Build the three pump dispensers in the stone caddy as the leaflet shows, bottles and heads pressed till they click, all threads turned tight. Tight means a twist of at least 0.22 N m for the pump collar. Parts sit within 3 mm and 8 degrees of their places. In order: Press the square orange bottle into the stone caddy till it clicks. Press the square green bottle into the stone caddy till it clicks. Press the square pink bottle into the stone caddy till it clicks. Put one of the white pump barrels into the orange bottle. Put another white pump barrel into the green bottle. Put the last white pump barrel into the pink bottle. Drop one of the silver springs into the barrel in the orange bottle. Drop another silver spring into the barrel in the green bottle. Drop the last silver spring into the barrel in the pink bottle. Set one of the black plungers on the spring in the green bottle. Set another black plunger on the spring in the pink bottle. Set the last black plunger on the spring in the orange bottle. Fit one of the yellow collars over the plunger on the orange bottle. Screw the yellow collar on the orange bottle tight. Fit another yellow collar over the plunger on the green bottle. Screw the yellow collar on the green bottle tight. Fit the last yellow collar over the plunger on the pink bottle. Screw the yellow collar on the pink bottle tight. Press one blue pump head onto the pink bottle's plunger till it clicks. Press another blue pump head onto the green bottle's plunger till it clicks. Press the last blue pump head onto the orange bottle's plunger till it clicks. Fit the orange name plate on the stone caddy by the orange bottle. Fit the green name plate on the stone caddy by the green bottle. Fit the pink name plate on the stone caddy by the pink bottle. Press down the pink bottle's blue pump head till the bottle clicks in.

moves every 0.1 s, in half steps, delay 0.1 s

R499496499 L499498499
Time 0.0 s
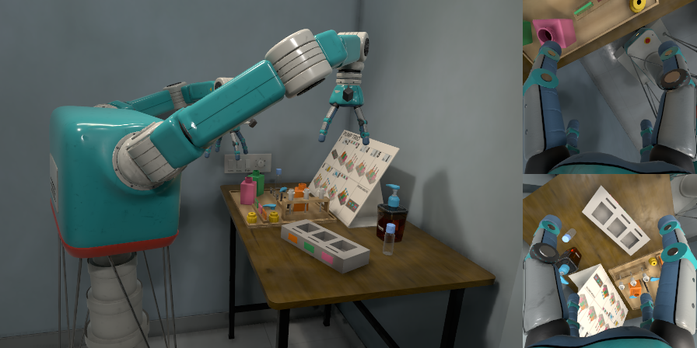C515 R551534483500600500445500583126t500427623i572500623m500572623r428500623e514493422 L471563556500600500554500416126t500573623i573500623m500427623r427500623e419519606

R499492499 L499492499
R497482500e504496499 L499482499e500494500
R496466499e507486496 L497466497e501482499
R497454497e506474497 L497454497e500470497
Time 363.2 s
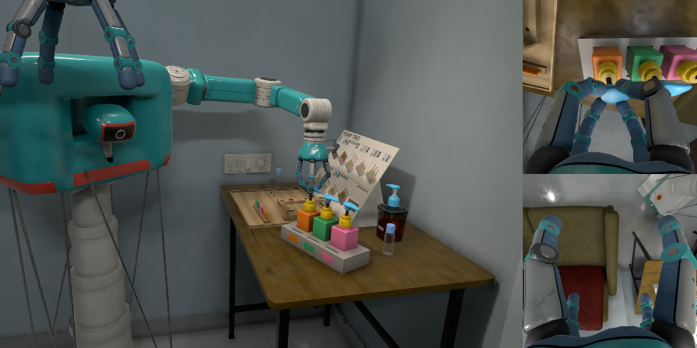C515 R451501354500600500553500585126t500427623i572500623m500572623r428500623e382469359 L536575506501600493598498482020t500518623i514500622m500485623r480500623e502512573

L499504501
L499512501
L496512501t500488494i485500492m500517491r518500491
Lt500490495i488500494m500514493r515500493
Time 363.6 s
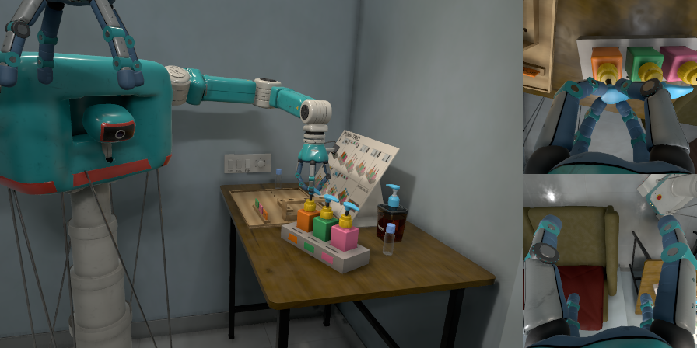C515 R451501354500600500553500585126t500427623i572500623m500572623r428500623e382469359 L536577505501600492598498482020t500518623i514500621m500485622r480500623e502512573

L499500501
hold
hold
hold
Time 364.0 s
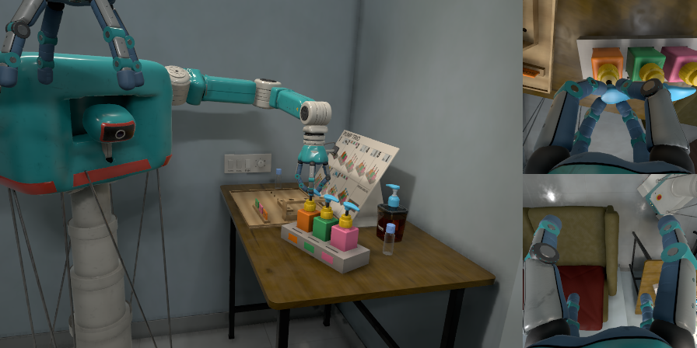C515 R451501354500600500553500585126t500427623i572500623m500572623r428500623e382469359 L536577506501600493598498482020t500519623i514500622m500485622r480500623e502513573

L499498501t500495498i494500497m500507497r508500497
L499496501t500500501i499500500m500501500r501500500
Lt500501500i501500500m500499500r499500500
L499494501t500502500i502500500m500498500r498500500
L497492500t500504499i504500499m500497499r497500499
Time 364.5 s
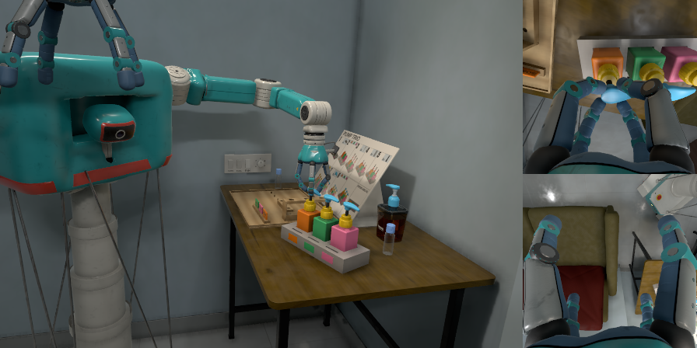C515 R451501354500600500553500585126t500427623i572500623m500572623r428500623e382469359 L536577506501600493598498482024t500520624i516500622m500483623r478500624e502512573

L499488499t500506499i507500500m500492499r495500499
L500486500i508500501m500493500
L499484501501500499500t500502500m500494501r499500500
L499478499508500500500i504500501
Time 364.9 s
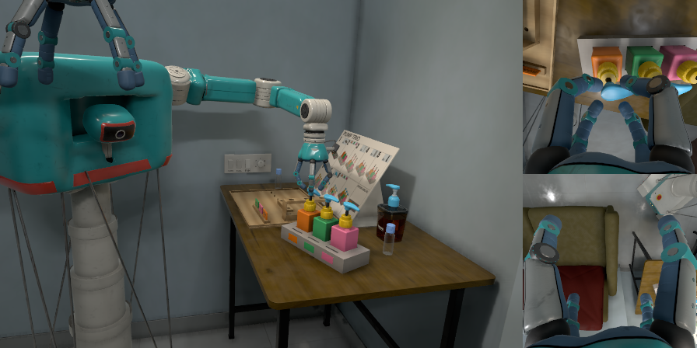C515 R451501354500600500553500585126t500427623i572500623m500572623r428500623e382469359 L536575506501600493598498482036t500526623i522500622m500477622r474500623e502511573

L500474494514500503500
L500482494510500501500
hold
hold
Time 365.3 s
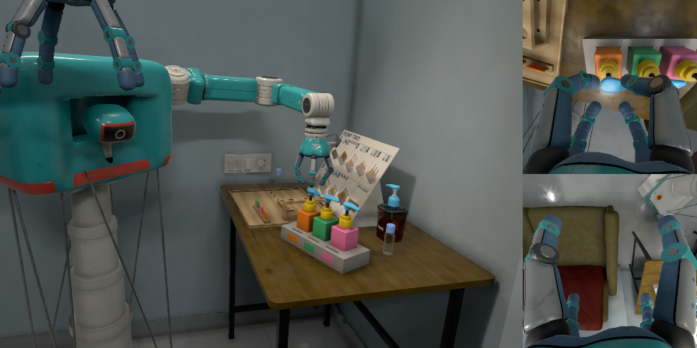C515 R451501354500600500553500585126t500427623i572500623m500572623r428500623e382469359 L537571505500600500598500482038t500526623i525500623m500475623r474500623e504510570

L499496501500500500500
hold
L493492504500506500500t500497499i497500499m500504499r503500499
L483482514500516500500t500494498i492500497m500509497r508500497
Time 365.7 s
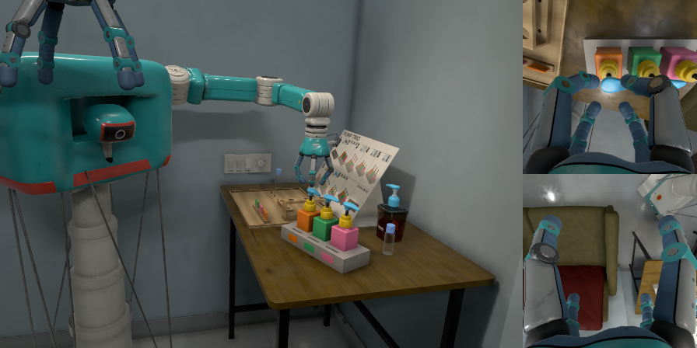C515 R451501354500600500553500585126t500427623i572500623m500572623r428500623e382469359 L537571505500600500598500482037t500526623i525500623m500475623r475500623e504510570

L469486531500538500500t500498499i498500499m500503499r502500499
L451504550500568500500t500501501i502500501m500497501r498500501
L440524561500586500500m500495502
L436534566500594500500t500502501
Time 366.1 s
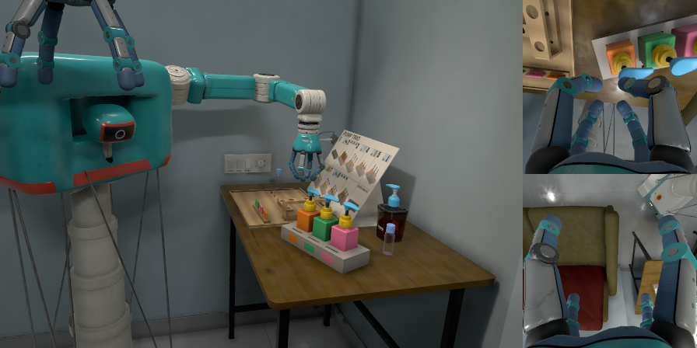C515 R451501354500600500553500585126t500427623i572500623m500572623r428500623e382469359 L528571513500600500584500446032t500523623i523500622m500478622r477500622e499507581

L437536564500596500500
L437538561501596501500
L438540563501596501500
L438544563500596500500
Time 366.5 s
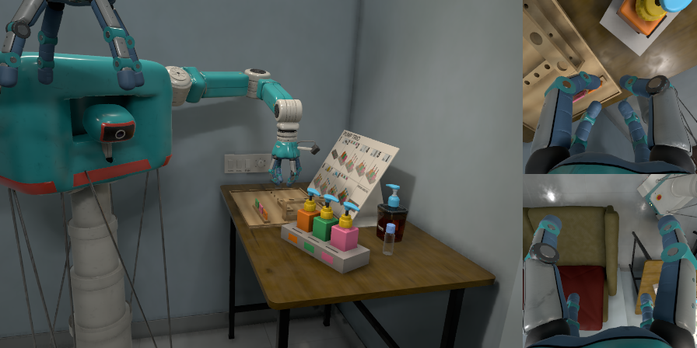C515 R451501354500600500553500585126t500427623i572500623m500572623r428500623e382469359 L515579527500600500527500404035t500525623i524500623m500476623r476500623e490503594

L445548556500594500500
L457554544501588501500
L471554530501568501500
L485546516500540500500e503512497
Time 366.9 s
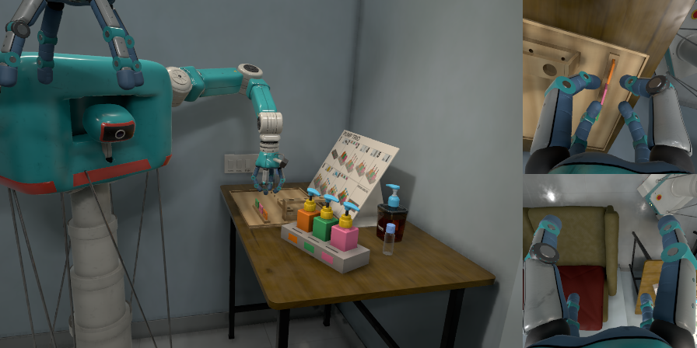C515 R451501354500600500553500585126t500427623i572500623m500572623r428500623e382469359 L504591538500600501460501408036t500525623i524500623m500476623r476500623e485503599

L494530506500520500500e507512493
hold
L500500500
hold
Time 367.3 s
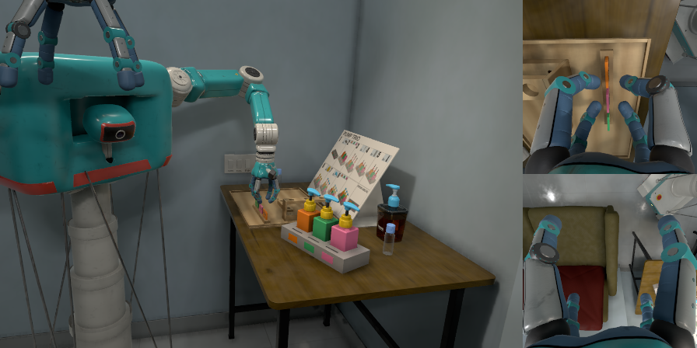C515 R451501354500600500553500585126t500427623i572500623m500572623r428500623e382469359 L502597539500600500448501415036t500525623i524500623m500476623r476500623e485504598

hold
hold
hold
L499498499
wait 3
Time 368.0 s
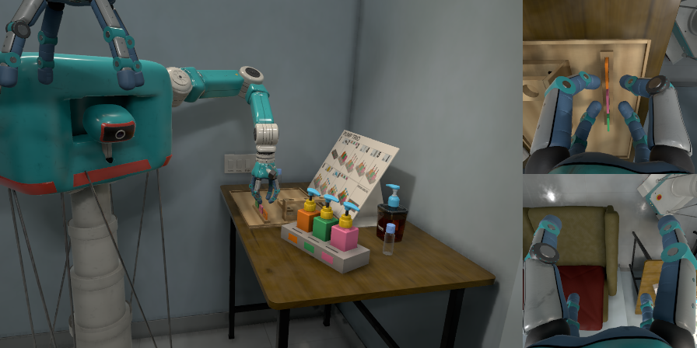C515 R451501354500600500553500585126t500427623i572500623m500572623r428500623e382469359 L502597539500600500448500415036t500525623i524500623m500476623r476500623e486504598

L504512499t500492500i493500500m500509500r507500500
L508526497t500488500i489500500m500512500r511500500
L506536497500498500500t500488500i489500500m500513500r511500500
L501540499t500494500m500506499r510500500
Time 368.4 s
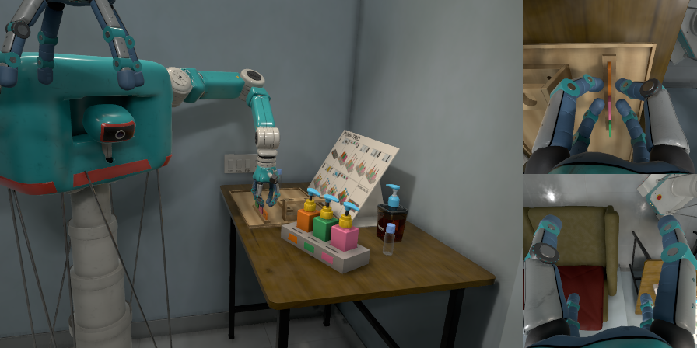C515 R451501354500600500553500585126t500427623i572500623m500572623r428500623e382469359 L504602538500600500449500414016t500514623i516500623m500485624r484500623e487509597

L500534500t500495500i495500500m500505499r505500500
L501522501t500498499i498500499m500503499r502500499
L499510501t500494497i492500496m500509496r507500496
Lt500491494i486500492m500515492r513500492
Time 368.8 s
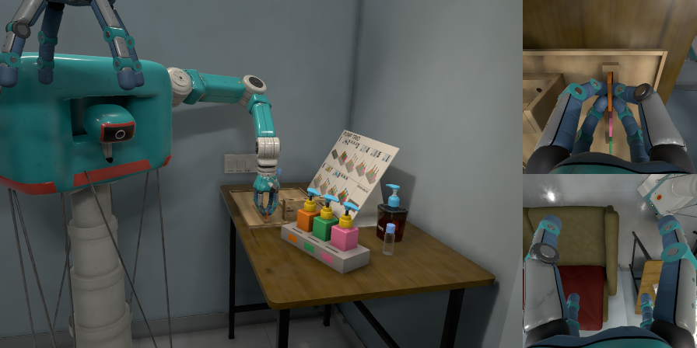C515 R451501354500600500553500585126t500427623i572500623m500572623r428500623e382469359 L504608538500600500449500414007t500510623i511500622m500490623r489500622e488513596

Lt500489493i484500490m500518489r516500490
Li486500491m500516490r514500491
Lt500490495i487500492r514500492
hold
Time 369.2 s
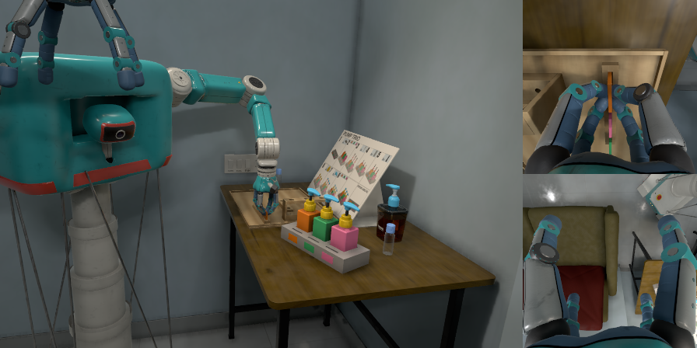C515 R451501354500600500553500585126t500427623i572500623m500572623r428500623e382469359 L504608538500600500449500414004t500509622i509500621m500491622r491500621e488513596

hold
Lr513500492
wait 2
L500480500
L500460497500498500500
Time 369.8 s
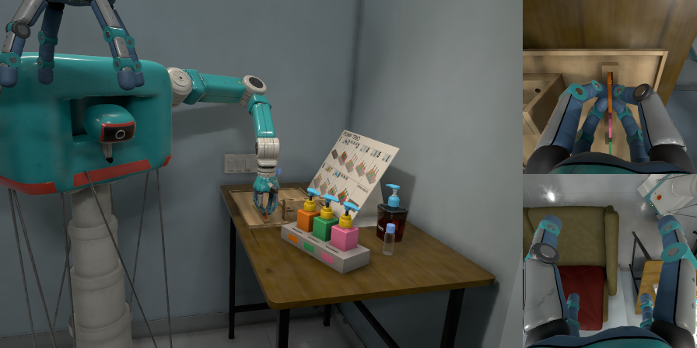C515 R451501354500600500553500585126t500427623i572500623m500572623r428500623e382469359 L504607538500600500449500414004t500509622i509500621m500491622r491500621e488512596

L503442486501492499500
L505436469506486497500
L512450442511484491500
L521472416518484487500
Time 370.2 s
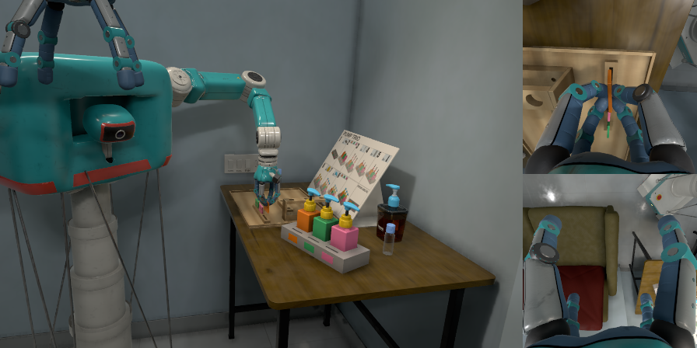C515 R451501354500600500553500585126t500427623i572500623m500572623r428500623e382469359 L505595533502600504456504411004t500509622i509500621m500491622r491500621e491510593

L525488406521484484500
L527496404521482484500
L532500411518482484500e546542385
L540502416515484484500
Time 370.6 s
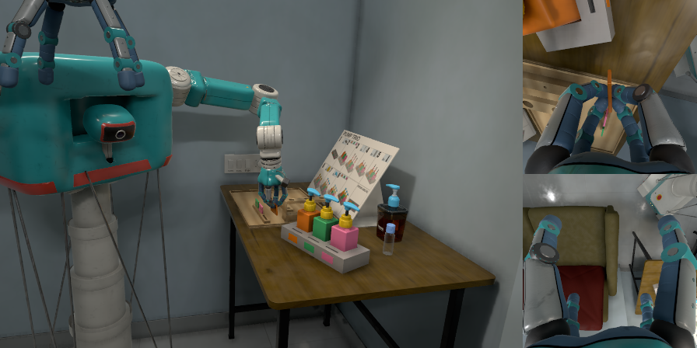C515 R451501354500600500553500585126t500427623i572500623m500572623r428500623e382469359 L511594513512597519469522407004t500509622i509500621m500491622r491500621e503522569

L553506434508484489500
L559508451500486494500
L551508471497490497500t500490494i488501493m499516490r513501493
L534506483
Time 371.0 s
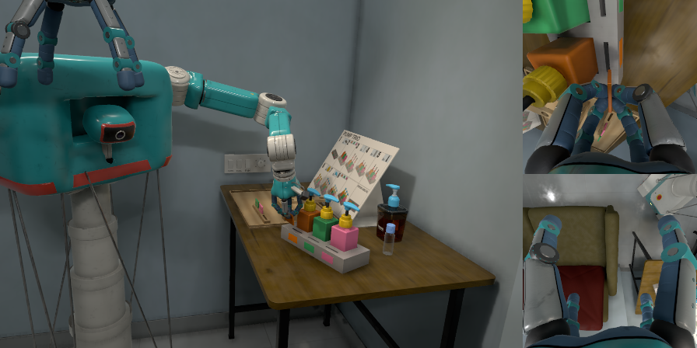C515 R451501354500600500553500585126t500427623i572500623m500572623r428500623e382469359 L523596499516595526482529406004t500509622i509500621m500491622r491500621e506526555

L515502493
L504498499499500499500
hold
hold
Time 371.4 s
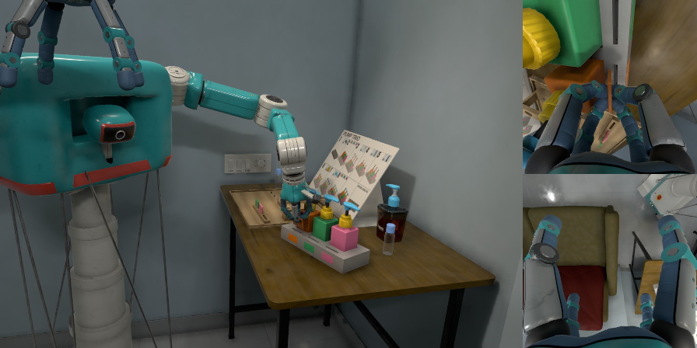C515 R451501354500600500553500585126t500427623i572500623m500572623r428500623e382469359 L526597498516595525483528406004t500509622i509500621m500491622r491500622e506526553

L496502499501502499500
L493506496503504500500
L493508496
L496506499
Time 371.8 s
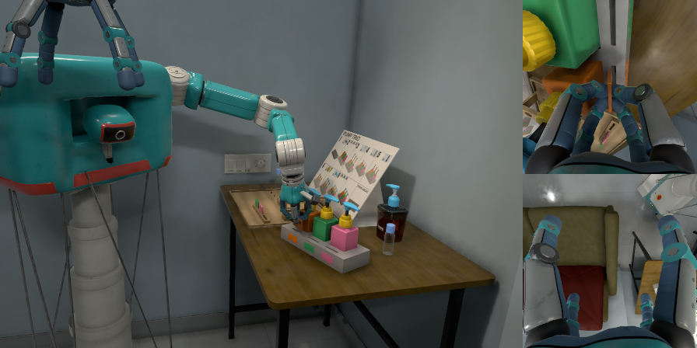C515 R451501354500600500553500585126t500427623i572500623m500572623r428500623e382469359 L526598497516595526481529406004t500509622i509500621m500491622r491500622e506527552

L497504500i488501494m499516490r513501493
L497504500i488501494m499517490r513501493
L499502499i488501493m499517490r513501493
L503500497i487501493m499517490r513501493
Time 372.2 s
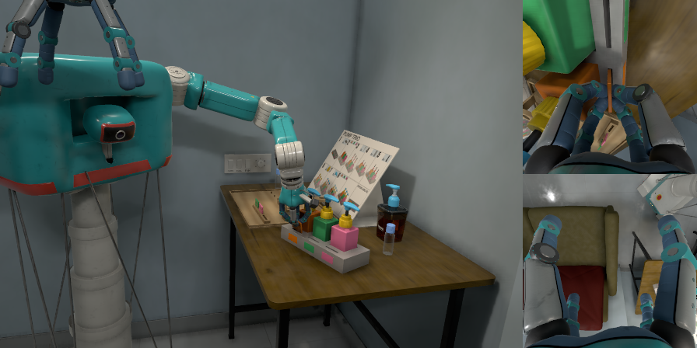C515 R451501354500600500553500585126t500427623i572500623m500572623r428500623e382469359 L525599497516595526481529406004t500509622i509500622m500491622r491500622e506528552

L503498497i487501493m499517490r513501493
Li488501493m499517490r513501493
L500500500494502497500i488501492m499517489r513501492
L499502501489502492500i488502493m499517489r513502493
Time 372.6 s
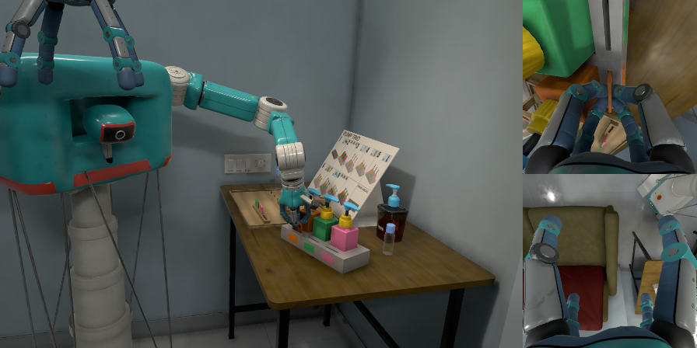C515 R451501354500600500553500585126t500427623i572500623m500572623r428500623e382469359 L526600496516595526481529406004t500509622i509500622m500491622r491500622e506528552

L497504506487500490500i488502493m499517489r512502493
L497504506487500490500i488502493m499517489r512502493
Li488502493m499517489r512502493
Li488502493m499517489r512502493
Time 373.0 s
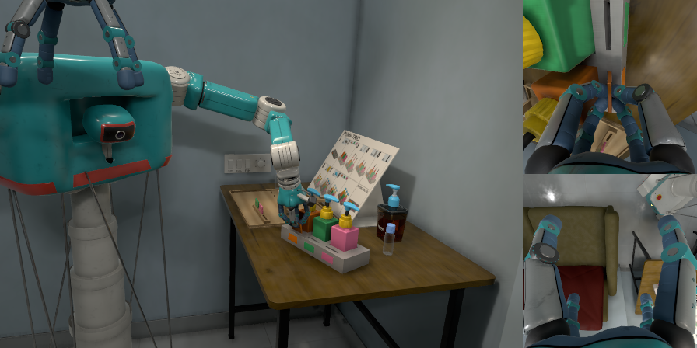C515 R451501354500600500553500585126t500427623i572500623m500572623r428500623e382469359 L525600497523596518482522404004t500509622i509500622m500492622r491500622e505528557

Li488502493m499517489r512502493
Li488502493m499517489r512502493
Lt500492495i491501495m499513492r510501494
Lt500497499i497500499m500505498r503500499
Lt500501500i501500500m500499500r499500500
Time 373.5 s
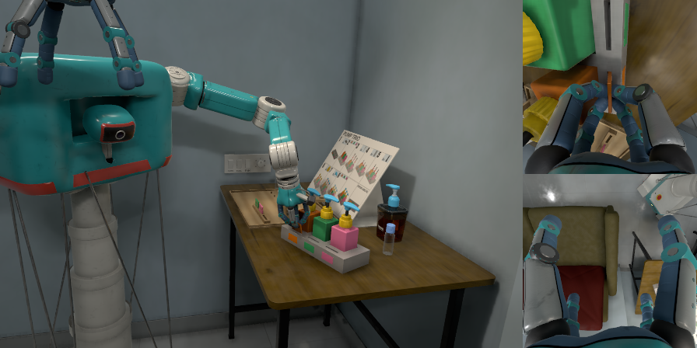C515 R451501354500600500553500585126t500427623i572500623m500572623r428500623e382469359 L525600497523596517482522404004t500509622i510500622m500491622r490500622e505528557

Lt500502500i502500500m500498500r498500500
Lt500503500i503500500m500497500r497500500
Lt500504500i504500500m500496500r496500500
Lt500504500i504500500r496500500
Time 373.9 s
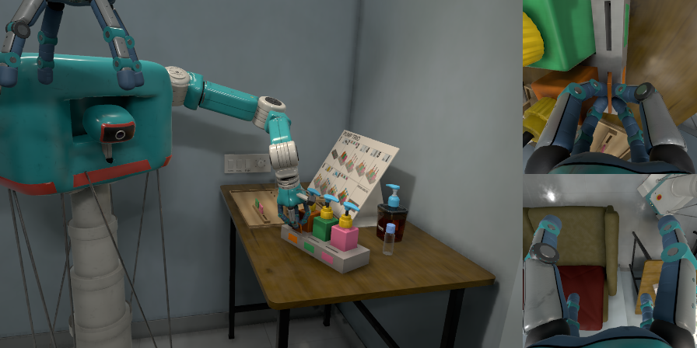C515 R451501354500600500553500585126t500427623i572500623m500572623r428500623e382469359 L526601497523596517482521404010t500512622i512500622m500488623r488500622e505528557

Lm500497500r498500500
Lt500502500i501500500m500497500
hold
Lm500497500
hold
L500496503m500496501
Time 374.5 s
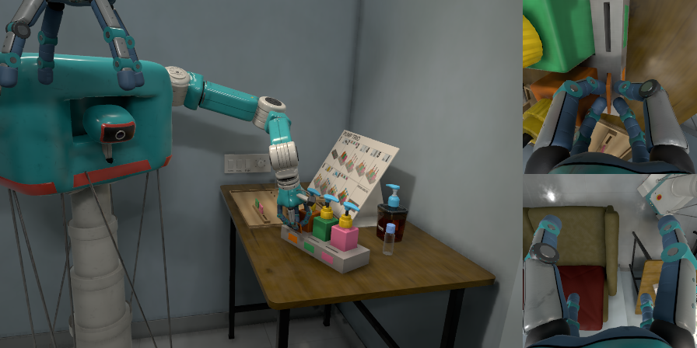C515 R451501354500600500553500585126t500427623i572500623m500572623r428500623e382469359 L526601497523596517482522404016t500516622i515500622m500486621r485500622e505528557

hold
L501494504
L501490504m500496502
L503484503m500495502
L503478503
L500474503
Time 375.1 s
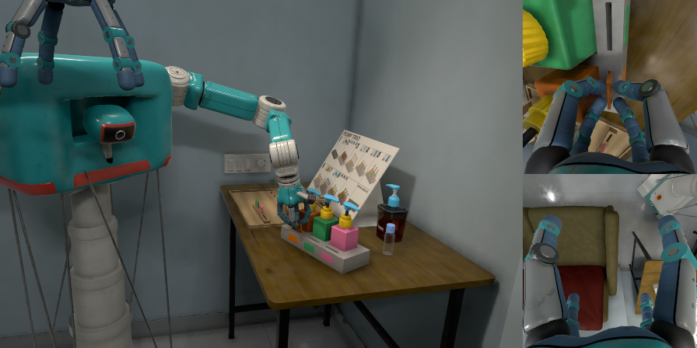C515 R451501354500600500553500585126t500427623i572500623m500572623r428500623e382469359 L526598497523596517482521404017t500516622i515500622m500485622r485500622e505527557

L499480501
hold
L499496501m500497501
hold
L497494500t500505501i505500501m500494501r495500501
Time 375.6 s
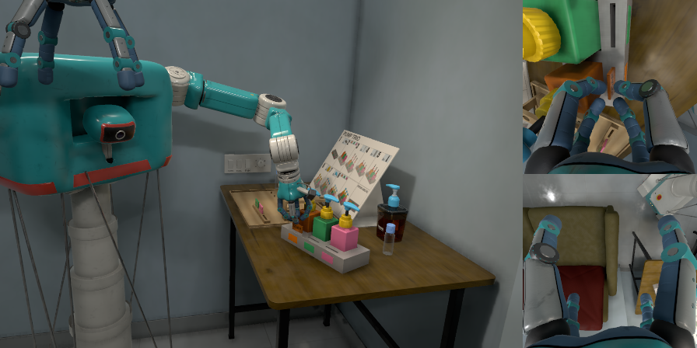C515 R451501354500600500553500585126t500427623i572500623m500572623r428500623e382469359 L526596497523596517482522404020t500516622i515500622m500482623r485500622e505526558

L489486494t500508501i508500501m500489501r491500501
L483474489i508500501m500493500
L486460492t500505500m500497499
L494446497t500502500i503500500m500501499
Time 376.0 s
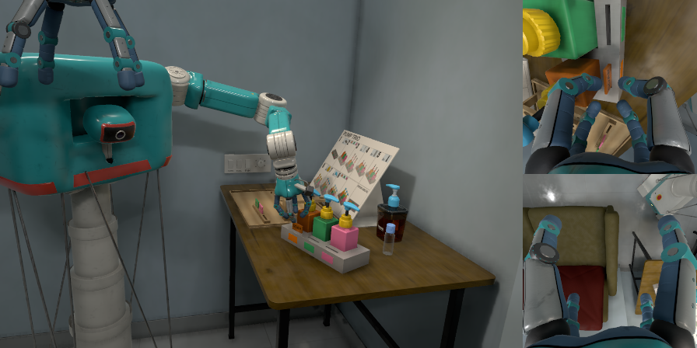C515 R451501354500600500553500585126t500427623i572500623m500572623r428500623e382469359 L523591495523596517482521404035t500523623i523500623m500474623r477500623e506524557

L499422501500504500500
L496404504500508503500r499500500
L487412524500510506500
L479432550499510507500
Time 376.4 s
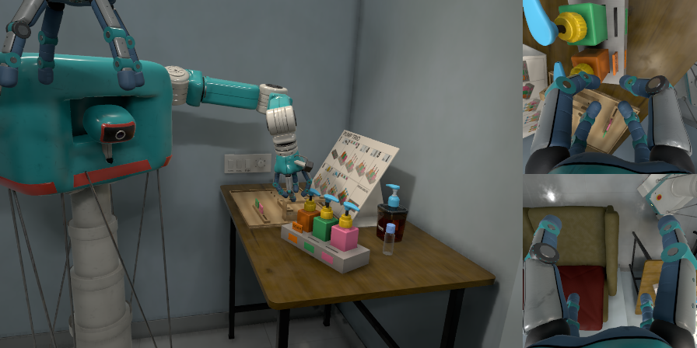C515 R451501354500600500553500585126t500427623i572500623m500572623r428500623e382469359 L522573497522596516477521405035t500524623i524500623m500475623r476500623e506514561

L471472575497510509500
L464510594496510510500
L463528598496510510500
L461532599494510511500
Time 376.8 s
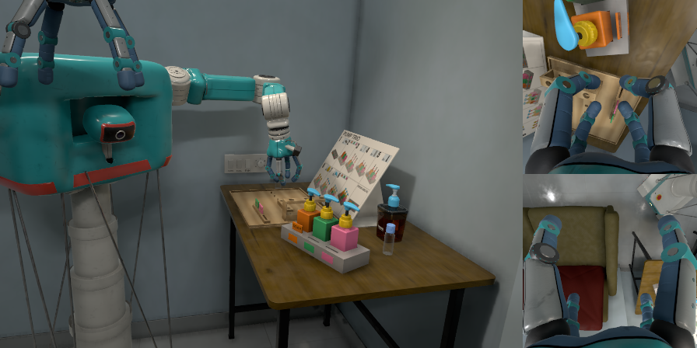C515 R451501354500600500553500585126t500427623i572500623m500572623r428500623e382469359 L515573516517598512468517407035t500524623i524500623m500475623r476500623e499508581

L463530595494510511500
L463530598496512510500
L463532598496512510500
L463532598493510510500
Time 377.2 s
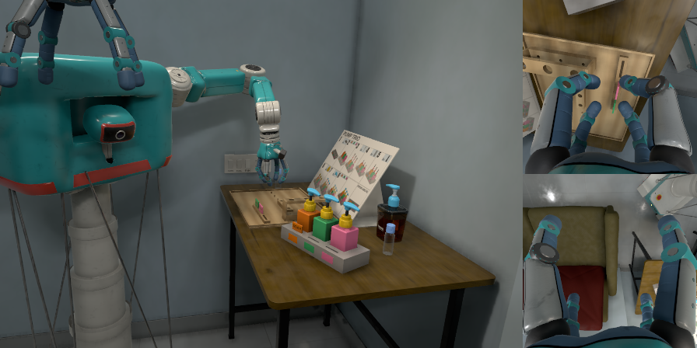C515 R451501354500600500553500585126t500427623i572500623m500572623r428500623e382469359 L507580538509599507459510409035t500524623i524500623m500475623r476500623e484498599

L464532596493510510500
L464534596493512510500
L467538588494510509500
L472542577496508507500
